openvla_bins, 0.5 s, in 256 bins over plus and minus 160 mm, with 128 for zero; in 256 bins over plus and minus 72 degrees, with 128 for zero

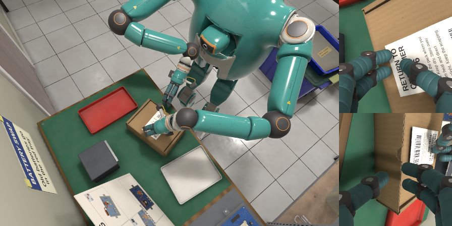R -6 -49 946, -40 88 26, -26 17 -95, 16, tips 0 -17 146, 12 15 146, -12 16 147. L -77 68 877, -57 22 80, 76 -24 60, 10, tips 0 14 146, 12 -13 147, -12 -13 147. Base. Camera 911, 6 -43 -90

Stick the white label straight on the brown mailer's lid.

116 137 155 121 123 127 31 128 128 128 128 128 128 128 128 128 161 90 151 128 128 128 29 128 127 128 128 128 128 128 128 128 128 128 128
